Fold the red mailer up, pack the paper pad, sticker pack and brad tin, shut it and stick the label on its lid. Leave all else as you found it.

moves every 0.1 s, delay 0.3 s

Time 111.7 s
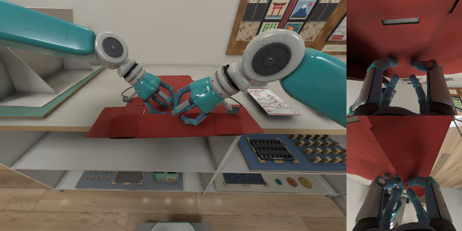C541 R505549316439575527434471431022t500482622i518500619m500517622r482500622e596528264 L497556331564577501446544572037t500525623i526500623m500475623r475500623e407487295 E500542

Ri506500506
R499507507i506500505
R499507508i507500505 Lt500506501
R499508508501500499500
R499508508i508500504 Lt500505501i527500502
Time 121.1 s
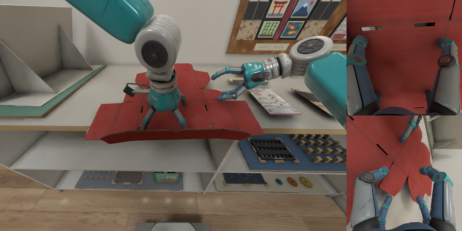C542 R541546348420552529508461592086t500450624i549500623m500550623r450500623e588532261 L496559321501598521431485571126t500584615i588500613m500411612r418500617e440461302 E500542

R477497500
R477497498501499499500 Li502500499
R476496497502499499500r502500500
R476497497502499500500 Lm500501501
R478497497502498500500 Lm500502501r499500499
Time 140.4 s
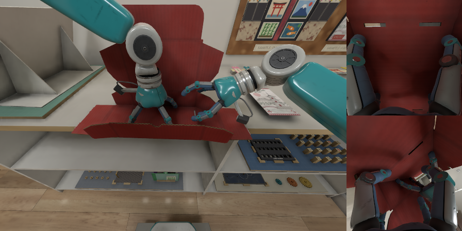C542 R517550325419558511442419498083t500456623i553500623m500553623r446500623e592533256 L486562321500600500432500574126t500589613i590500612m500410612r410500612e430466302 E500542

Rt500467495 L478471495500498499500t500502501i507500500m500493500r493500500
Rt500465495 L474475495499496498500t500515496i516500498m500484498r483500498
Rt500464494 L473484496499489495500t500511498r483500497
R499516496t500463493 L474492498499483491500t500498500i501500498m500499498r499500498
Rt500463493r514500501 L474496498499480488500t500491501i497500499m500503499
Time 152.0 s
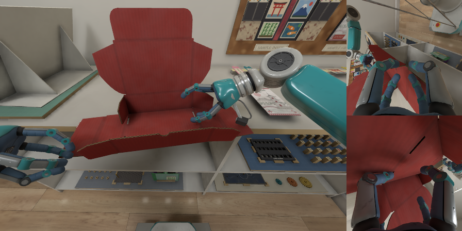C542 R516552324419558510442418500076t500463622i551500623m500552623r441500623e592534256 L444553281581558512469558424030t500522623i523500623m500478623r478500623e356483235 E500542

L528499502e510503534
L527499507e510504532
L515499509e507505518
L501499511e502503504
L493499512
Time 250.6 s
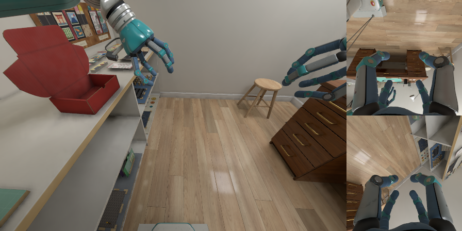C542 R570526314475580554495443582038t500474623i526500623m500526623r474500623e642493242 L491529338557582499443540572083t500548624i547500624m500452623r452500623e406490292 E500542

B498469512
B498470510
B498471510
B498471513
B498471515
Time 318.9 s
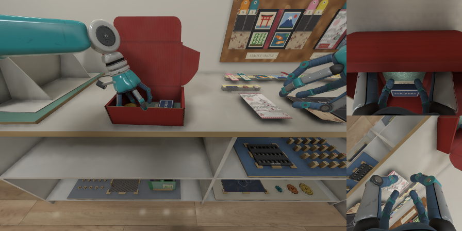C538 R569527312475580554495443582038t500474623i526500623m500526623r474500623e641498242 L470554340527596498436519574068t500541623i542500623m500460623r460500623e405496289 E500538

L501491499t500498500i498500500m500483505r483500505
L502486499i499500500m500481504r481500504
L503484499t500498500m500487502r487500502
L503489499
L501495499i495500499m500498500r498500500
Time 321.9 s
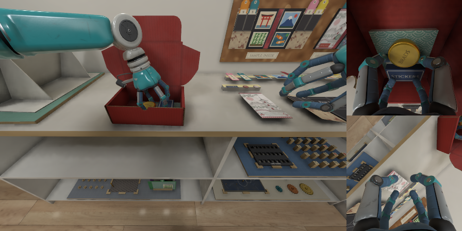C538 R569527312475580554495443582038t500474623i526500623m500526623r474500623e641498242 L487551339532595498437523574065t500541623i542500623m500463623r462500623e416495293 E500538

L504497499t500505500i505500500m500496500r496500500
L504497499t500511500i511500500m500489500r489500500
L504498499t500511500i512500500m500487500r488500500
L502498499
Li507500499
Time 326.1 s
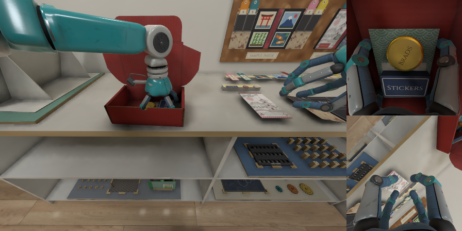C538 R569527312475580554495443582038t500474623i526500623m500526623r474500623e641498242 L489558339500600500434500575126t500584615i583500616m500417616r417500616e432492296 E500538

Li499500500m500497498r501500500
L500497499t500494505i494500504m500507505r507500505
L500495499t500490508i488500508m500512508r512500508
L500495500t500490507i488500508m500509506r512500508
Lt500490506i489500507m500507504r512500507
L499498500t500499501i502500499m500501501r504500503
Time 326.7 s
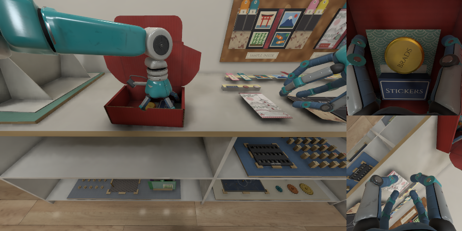C538 R569527312475580554495443582038t500474623i526500623m500526623r474500623e641498242 L489559338500600500434500575126t500587613i588500613m500411613r411500612e432493295 E500538

L498497500t500497501i492500503m500510504r506500502
L495497500t500490504i481500507m500520508r516500506
L491497500t500484505i472500508m500529508r525500507
L489497500t500484505m500527508
L487497500
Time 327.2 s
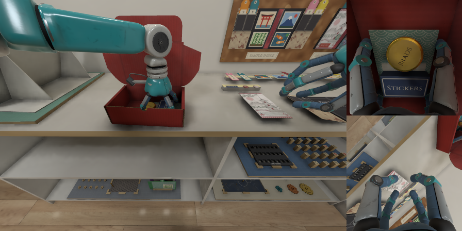C538 R569527312475580554495443582038t500474623i526500623m500526623r474500623e641498242 L489558338500600500434500575126t500580619i581500618m500419618r420500619e432492296 E500538

L489498500m500525507
L490499501
L494499501
L496500500
hold
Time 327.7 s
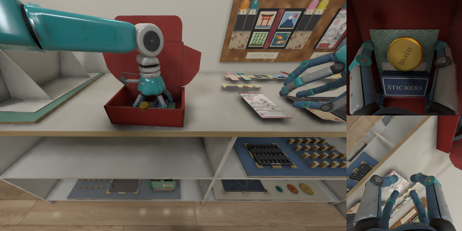C538 R569527312475580554495443582038t500474623i526500623m500526623r474500623e641498242 L483557339500600500434500575126t500578620i578500620m500422620r422500619e426492295 E500538

L499500499
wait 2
L500502499t500492503i486500505m500513505r513500505
L500503499t500499501i499500501m500501501r501500501
Lt500501499i501500499m500499499r499500499
Lt500502498i502500498m500498498r498500498
Lt500503498i503500498m500498498r497500498
Lt500508494i507500495m500494495r492500495
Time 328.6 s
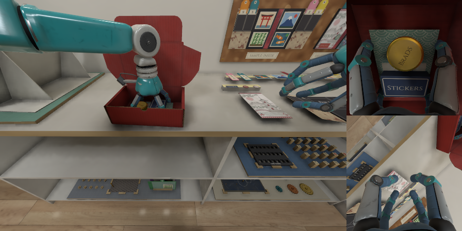C538 R569527312475580554495443582038t500474623i526500623m500526623r474500623e641498242 L481558339500600500434500575126t500579619i579500619m500420619r421500619e425492295 E500538

Lt500509494i508500495m500492495r491500494
L500500500i505500497m500492495r491500494
Li503500498m500496497r496500497
L501498499t500503498i504500498m500496498r497500498
L502497498i504500497m500497498
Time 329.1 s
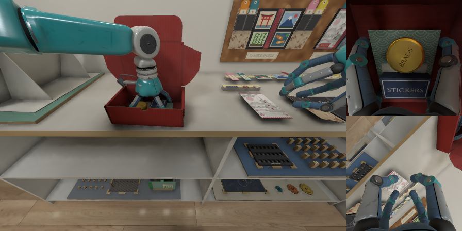C538 R569527312475580554495443582038t500474623i526500623m500526623r474500623e641498242 L481559339500600500434500575126t500587614i586500614m500414614r413500614e425493295 E500538

L503496498i503500498m500498499
L504496499500501500500
L508497498
L513498498m500498498
L517499498t500501499m500498498
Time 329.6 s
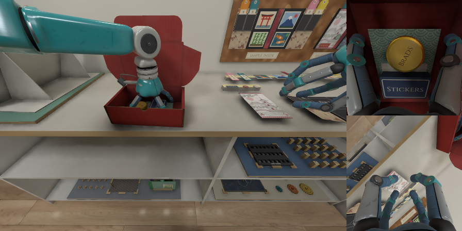C538 R569527312475580554495443582038t500474623i526500623m500526623r474500623e641498242 L482558339500600500434500575126t500591610i592500611m500409611r409500611e426493295 E500538

L517499498
L518498499m500499499e518496501
L519498500500498500500t500501499
L520498501501497500500
L520498501501497500500i501500499r498500499
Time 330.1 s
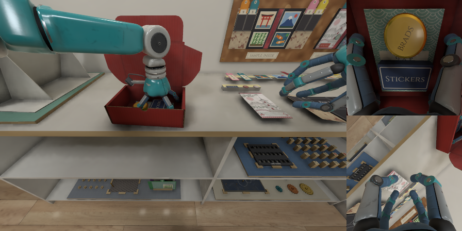C538 R569527312475580554495443582038t500474623i526500623m500526623r474500623e641498242 L488558338500600500435500576126t500592610i592500611m500409611r409500611e432492296 E500538

L519498502500497500500m500498499
L519498502500497500500
L520499501500498500500m500498499
L520498501501498500500r498500498
L515498501501498500500t500501500i502500499r497500498
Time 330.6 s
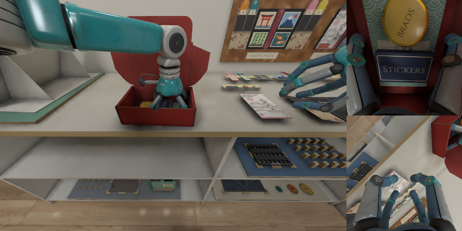C538 R569527312475580554495443582038t500474623i526500623m500526623r474500623e641498242 L499558339500600500431500573126t500592610i592500611m500409611r409500611e443491295 E500538

Li500500499r498500499
L500496500t500496504i496500503m500504502r504500503
L496492500t500495504i495500503r503500502
L494488499m500504502
L493487499t500497502i497500502m500503502r503500501
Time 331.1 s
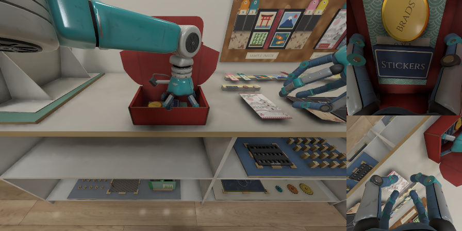C538 R569527312475580554495443582038t500474623i526500623m500526623r474500623e641498242 L507558340500600500429500570126t500592610i591500611m500409611r409500611e454490293 E500538

L494482499t500494504i495500504m500505504r507500505
L495474499r506500504
L495469498i496500503m500504503
L495468498t500493504i490500505m500509505r510500505
L496467498t500499500i498500501m500502501r503500501
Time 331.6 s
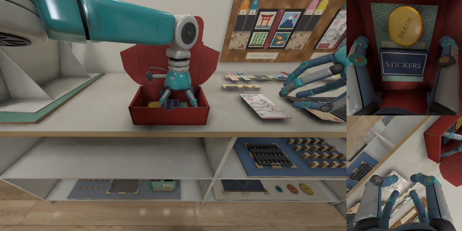C538 R569527312475580554495443582038t500474623i526500623m500526623r474500623e641498242 L504552340500600501429500570126t500585615i586500615m500414615r414500615e448488295 E500538

L496467498t500501499i501500499m500499499r499500499e492482506
L497475498r496500498
L499488499i502500499m500498499
Lt500501500
L500499499
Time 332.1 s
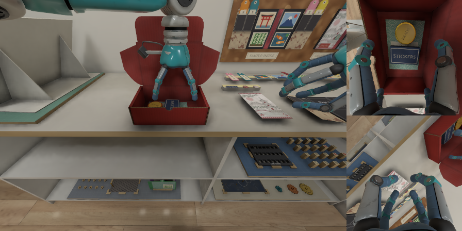C538 R569527312475580554495443582038t500474623i526500623m500526623r474500623e641498242 L502536340500600501429499570126t500580618i580500619m500420618r421500619e442480298 E500538

hold
hold
L494493496
L484483490t500498501
L479476488500500499500t500495503i496500503m500504503r504500503
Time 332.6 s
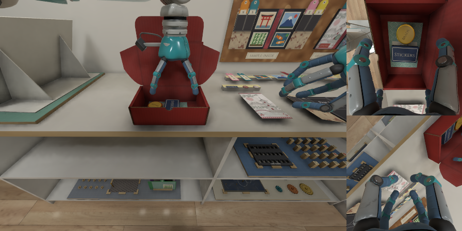C538 R569527312475580554495443582038t500474623i526500623m500526623r474500623e641498242 L501533339500600500429500570126t500582618i582500618m500418617r418500618e442479299 E500538

L479474489499500497500t500494503i495500503m500505503r505500503
L481474491499500495500i495500503m500505503r505500503
L481474492500500495500t500496502i494500503m500506503r506500503
L480474493500500494500t500492502i489500503m500511503r511500503
L480474493499500494500t500492502i490500502m500511502r510500502
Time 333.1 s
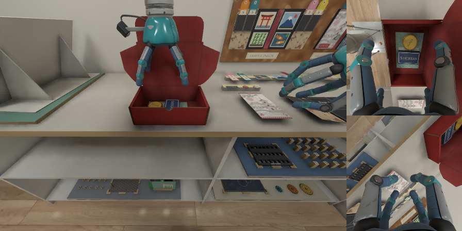C538 R569527312475580554495443582038t500474623i526500623m500526623r474500623e641498242 L493523335503600500429502570126t500577620i579500620m500421620r421500620e430476300 E500538

L480474495499500494500t500493501i492500501m500508501r508500501
L479474496500500494500i494500500m500507500r506500500
L478475497500500493500t500497500i495500500m500506500r505500500
L477477499499500492500t500491500i494500500m500506500r506500500
L476478501500500492500t500490500i489500500m500506500r511500500
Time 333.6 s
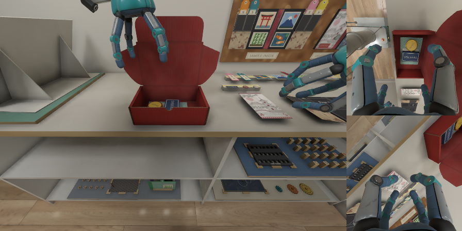C538 R569527312475580554495443582038t500474623i526500623m500526623r474500623e641498242 L482510332514599500430510570120t500567623i566500623m500434623r434500623e415474298 E500538

L474480502500501491500t500491500i494500500m500507500r506500500
L472484504500501490500t500493500i489500500m500512500r511500500
L470490508500500489500t500494500i494500500m500507500r506500500
L472496513499500488500t500494500i489500500m500512500r512500500
L477501520499500489500t500494500i494500500m500506500r506500500
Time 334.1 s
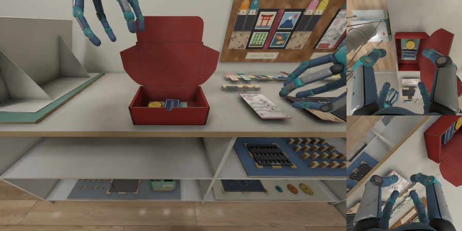C538 R569527312475580554495443582038t500474623i526500623m500526623r474500623e641498242 L470498332529596500432521571098t500555623i555500623m500444623r445500623e400472294 E500538

L483504525500500491500t500493500i489500500m500511500r511500500
L488506528500500492500t500493500i494500500m500506500r506500500
L490508528500500493500t500493500i489500500m500511500r511500500
L492508528501500494500t500489500i494500500m500506500r506500500
L493509528501500494500t500488500i495500500m500505500r505500500
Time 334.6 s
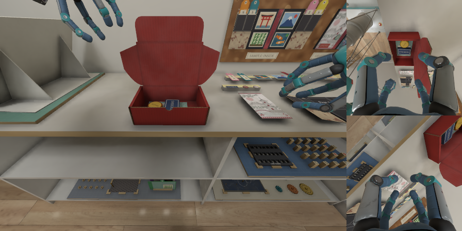C538 R569527312475580554495443582038t500474623i526500623m500526623r474500623e641498242 L457498342547588500438534571074t500545623i542500623m500458623r458500623e392476289 E500538

L494510529500500495500t500495500i495500500m500505500r505500500
L496508521500500496500t500495500i495500500r505500500
L498503509t500496499i495500499m500504499r505500499
Lt500487496i484500495m500516495r516500495
Lt500495498i493500498m500507498r507500498
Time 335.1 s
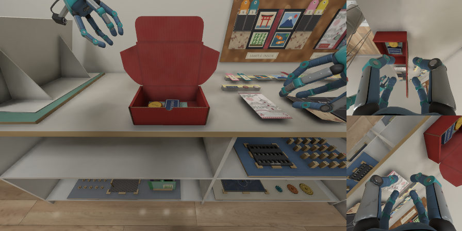C538 R569527312475580554495443582038t500474623i526500623m500526623r474500623e641498242 L453504358557582499442541571052t500533623i533500623m500467623r467500623e399478292 E500538

Rt500499501i501500500m500501500r499500500 Lt500503501i503500501m500498501r497500501
R493487505500498498500t500496501i504500500m500504500r496500500 Lm500493503
R482468512499495494500t500496500m500504500
R474456518499494492500
R471455520499493491500
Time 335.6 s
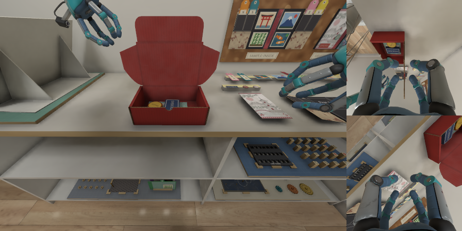C538 R569527312475580554494443582039t500474623i526500623m500526623r474500623e641498242 L453504359557582500442541571040t500527622i526500622m500474622r474500622e400478293 E500538

R470457521498493491500
R468458522498492491500
R465461523498492491500
R463463525498492491500e460464545
R462467526498491491500e460459538
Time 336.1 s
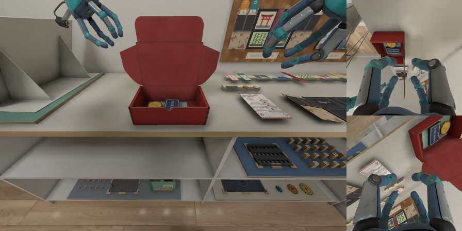C538 R555506323481585549476447581046t500470623i530500623m500530623r470500623e629490269 L453504359557582500442541571046t500530623i530500623m500470623r470500623e400478293 E500538

R461470527498491490500e459456532
R459476529497490490500e454460527 Le498497500
R457481531497490491500e448469523
R455487531497490491500
R455493531497490491500
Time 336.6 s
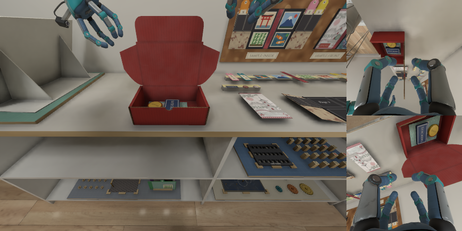C538 R535489337490590543454457578046t500470623i530500623m500530623r470500623e607470292 L453504359557582500442541571046t500530623i530500623m500470623r470500623e400477293 E500538

R456497531497490492500
R457498531497491493500
R466498524498493495500
R483498511500497497500
hold
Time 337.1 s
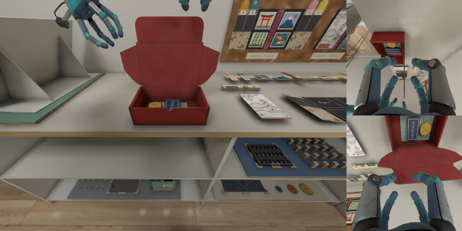C538 R511485353498594535434472569046t500470623i530500623m500530623r470500623e577458301 L453504359557582500442541571046t500530623i530500623m500470623r470500623e400477293 E500538

hold
hold
hold
hold
hold
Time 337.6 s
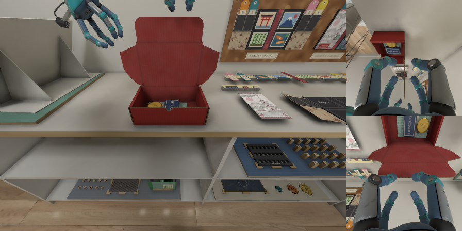C538 R504485358500594535430476567046t500470623i530500623m500530623r470500623e562454301 L453504359557582500442541571046t500530623i530500623m500470623r470500623e400477293 E500538

hold
hold
R500505498
R501511497
R501514498
R500514499
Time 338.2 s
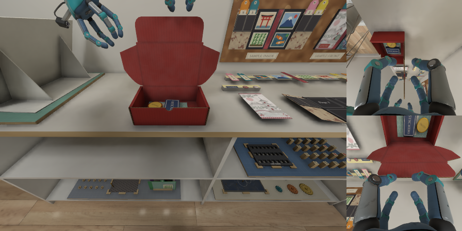C538 R505485358500594535430476567046t500470623i530500623m500530623r470500623e563454301 L453504359557582500442541571046t500530623i530500623m500470623r470500623e400477293 E500538

R500519498
R500522498
R501524499
R500523499t500504500i495500500m500495500r504500500
R499514499t500505500i494500500r505500500
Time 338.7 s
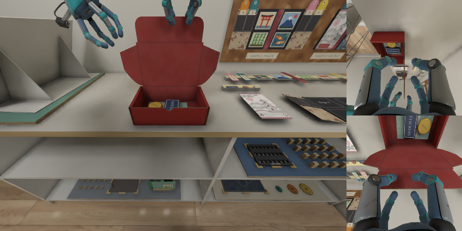C538 R505494358500594535430476567046t500470623i530500623m500530623r470500623e565460301 L453504359557582500442541571046t500530623i530500623m500470623r470500623e400477293 E500538

R500503498501500500500i494500500m500495500r505500500
Rt500505500i494500500m500494500r505500500
R500498498502501500500t500505500i494500500m500494500r505500500
Rt500505500i494500500m500494500r505500500
R500499499502500500500t500505500i494500500m500494500r506500500
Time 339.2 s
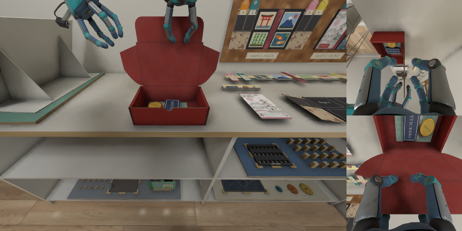C538 R505503357500594535430475567038t500474623i525500623m500526623r474500623e566465301 L453504359557582500442541571046t500530623i530500623m500470623r470500623e400477293 E500538

Rt500505500i494500500m500494500r506500500
Rt500505500i494500500m500494500r506500500
Rt500505500i494500499m500494499r506500499
Rt500505500i494500499m500494499r506500499
R500498498t500505500i494500500m500494500r506500500
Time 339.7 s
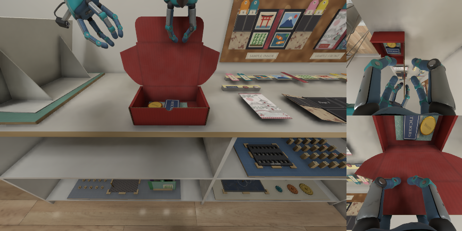C538 R505503357500593538430473566022t500482623i517500624m500517624r482500624e567466301 L453504359557582500442541571046t500530623i530500623m500470623r470500623e400477293 E500538

Rt500505500i495500500m500495500
R500499498503500500500t500505500i500500499m500500499r499500500
R500500496511500500500t500505500m500501499
R500501493517500499500t500506496i487500493m500487493r513500493e517503500
R500501492520500499500t500514490i476500485m500475485r525500485
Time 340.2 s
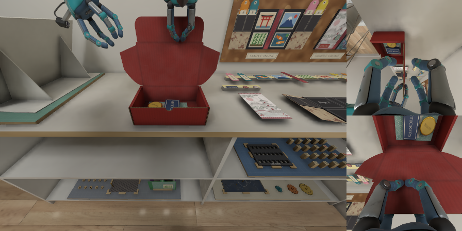C538 R505503357500593538430473566008t500490623i511500624m500511624r488500624e567466301 L453504359557582500442541571046t500530623i530500623m500470623r470500623e400477293 E500538

R500501492520500500500t500520484i467500476m500467475r533500476
R500502493520500500500t500519486i467500475r531500477
R501502493520500499500t500518487i468500475m500469476
R500503492520501499500m500470477
R500503492520501499500
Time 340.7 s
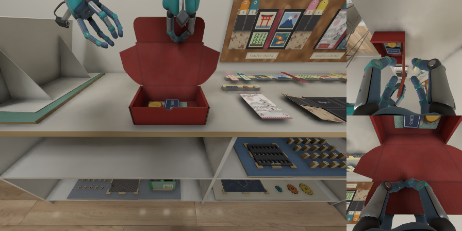C538 R505503355500579562430456556003t500493622i510500623m500509623r490500623e574468301 L453504359557582500442541571046t500530623i530500623m500470623r470500623e400477293 E500538

R500503493520500499500
R500503494520500499500
R500504495520501499500
R500504495520501500500
R500504495520500500500e494510499
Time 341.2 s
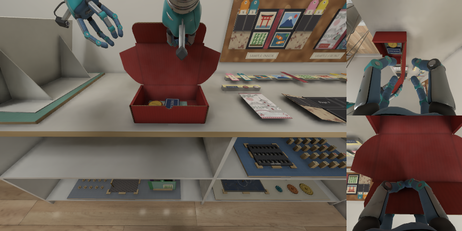C538 R505505351500552585429440537002t500493622i509500623m500509623r491500623e577473301 L453504359557582500442541571046t500530623i530500623m500470623r470500623e400477293 E500538

R500504496520500499500i468501474r529501477e492509499
R500504496520500499500e490512498
R500504496520501499500e490513498
R500504497520501499500e488512498
R500504498520500499500
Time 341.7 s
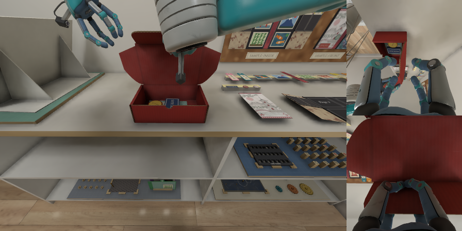C538 R505506349500519598430430514002t500493622i509500623m500509623r491500623e575478300 L453504359557582500442541571046t500530623i530500623m500470623r470500623e400477293 E500538

R500504498520500500500
R500505497520501500500t500517488i467501473r529501478
R500504498520501499500i468501473r529501478e488520493
R500504498520500499500i468501473r529501478e493527490
R500504498520500500500i468501473r529501478e495531488
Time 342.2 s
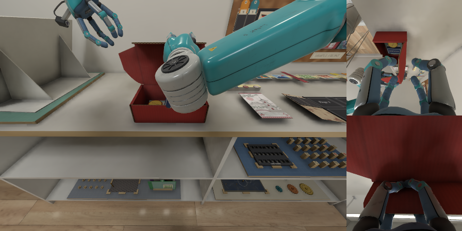C538 R505508348500483598429430488002t500494622i509500623m500509623r491500623e570485299 L453504359557582500442541571046t500530623i530500623m500470623r470500623e400477293 E500538

R500504498516500500500i468501473r529501478e495526489
Ri467501472r529502478e497513494
Ri467501472r529502478
R500499499501500500500i468501472r528502478
Ri467501472r528502478
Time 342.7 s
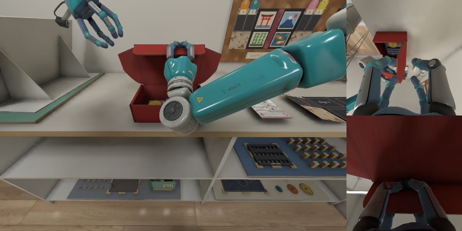C538 R504510347501450587429438465002t500494622i508500623m500509623r491500623e566498294 L453504359557582500442541571046t500530623i530500623m500470623r470500623e400477293 E500538

Ri467501472r528502478
Ri467502472r528502478
Ri467502472r528502478
Ri467502471r528502478
Ri467502471r528502478
Ri467502471r528502478
Ri467502471r528502478
Ri467502471r528502478
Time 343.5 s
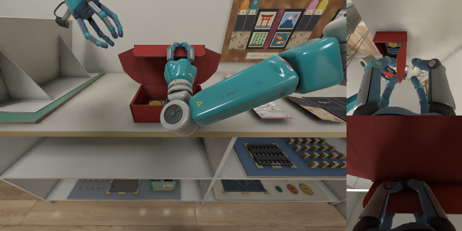C538 R504510347500449586429439464001t500494622i508500623m500508623r491500623e566499293 L453504359557582500442541571046t500530623i530500623m500470623r470500623e400477293 E500538

Rt500516489i467502471r528502479
Ri467502471r528502479
Ri467502471r528502479
Ri467502471r528502479
Ri467502471r528502479
Ri467502471r528503479
Ri466502470r528503479
Ri466502470r528503479
R501498500497501500500t500509495i479502486m500482490r517502490
R501496500490501500500t500501499i498500499m500498499r502500499e511502500
R501495501486500500500t500499500i501500500m500501500r499500500e516502500
R500495500484500500500t500497500i503500500m500502500r498500500
R500496500483500500500t500500499i501500500m500499499r501500499
R500495501483500501500t500499500i501500500m500500499r500500499
R500495501483500501500t500490501i510500500m500509499r492500499
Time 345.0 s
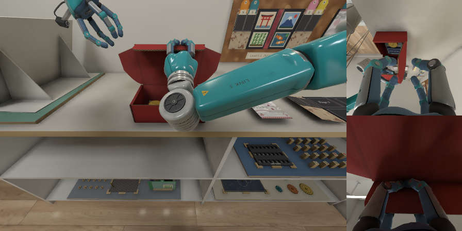C538 R505509347501462593429435474006t500492622i510500623m500511624r489500624e570498294 L453504359557582500442541571046t500530623i530500623m500470623r470500623e400477293 E500538

R500495501483500500500t500485501i513500500m500515498r485500499
R500495501483500500500i512500500m500515498r485500499
R500494501484500500500m500512499r488500499e505490504
R500494500484500500500m500506500r497500500e503489504
R500494501483500500500m500499501r502500501e503490503
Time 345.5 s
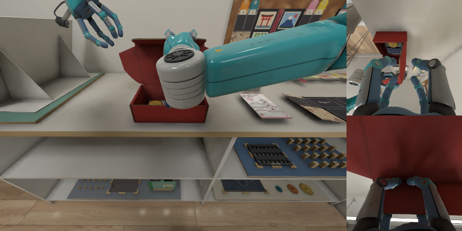C538 R505508348501493600429430496027t500480623i519500623m500521623r479500623e575495295 L453504359557582500442541571046t500530623i530500623m500470623r470500623e400477293 E500538

R500492497484500501500t500497501i503500500m500498501r502500501e502493502
R500489487485500501500i502500500e501494502
R499486480486500500500t500494500i506500500m500503500r496500500e499493503
R499484478487500500500m500503500e498492503
R499483479488500500500
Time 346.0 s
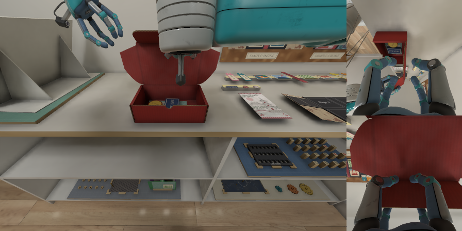C538 R505506348501523597430431517039t500475623i525500623m500527623r473500623e577490297 L453504359557582500442541571046t500530623i530500623m500470623r470500623e400477293 E500538

R500483480489500500500r499500500
R500486483491500500500
R500492491
hold
hold
